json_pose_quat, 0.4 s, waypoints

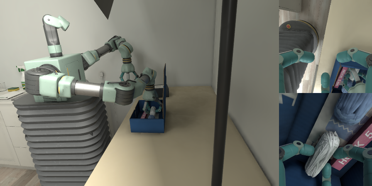R 505 88 805, 0 0 -100, -100 9 0, 35, tips 0 -31 132, 18 13 131, -19 13 131. L 361 244 949, 0 0 -100, 82 57 0, 46, tips 0 31 132, 27 -16 132, -27 -16 132. Base. Camera 550 -901 1273, -10 94 -32, 99 8 -9
{"right": {"position": [0.505, 0.088, 0.805], "rotation": [0.001, -0.674, 0.739, -0.001], "gripper": 0.035, "thumb": [0.000, -0.031, 0.132], "index": [0.018, 0.013, 0.131], "middle": [-0.019, 0.013, 0.131]}, "left": {"position": [0.361, 0.244, 0.949], "rotation": [0.000, -0.466, -0.885, 0.001], "gripper": 0.046, "thumb": [0.000, 0.031, 0.132], "index": [0.027, -0.016, 0.132], "middle": [-0.027, -0.016, 0.132]}, "base": [0.000, 0.000, 0.000]}

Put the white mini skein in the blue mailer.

{"right": {"position": [0.506, 0.088, 0.806], "rotation": [0.002, -0.674, 0.738, -0.005], "gripper": 0.063, "thumb": [0.000, -0.043, 0.145], "index": [0.034, 0.020, 0.144], "middle": [-0.036, 0.021, 0.145]}, "left": {"gripper": 0.047, "index": [0.026, -0.016, 0.132], "middle": [-0.026, -0.016, 0.132]}, "base": [0.000, 0.000, 0.001]}
